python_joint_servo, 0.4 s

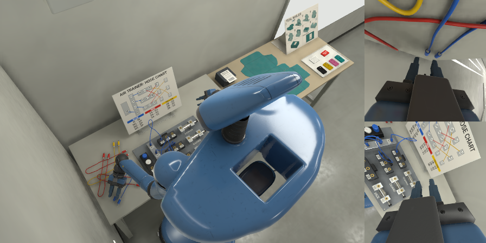R joints 31 -3 142 37 -109 -82, 434 -280 342, 60 30 -74, 79 -37 50, 22. L joints 6 12 64 -43 -99 -62, 395 399 43, -40 64 -65, -85 -53 1, 33. Torso joints 789. Base. Camera -169 431 1586, 38 -37 -85, -65 -76 4
right.servo_j([0.535, -0.044, 2.483, 0.637, -1.903, -1.437])
right.gripper.move(0.022)
left.servo_j([0.100, 0.201, 1.114, -0.758, -1.730, -1.081])
left.gripper.move(0.033)
torso.move(0.789)
base.move(0.000, 0.000, 0.000)

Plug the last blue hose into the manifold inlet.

right.servo_j([0.535, -0.043, 2.482, 0.637, -1.902, -1.437])
left.servo_j([0.082, 0.230, 1.031, -0.789, -1.731, -1.034])
left.gripper.move(0.024)
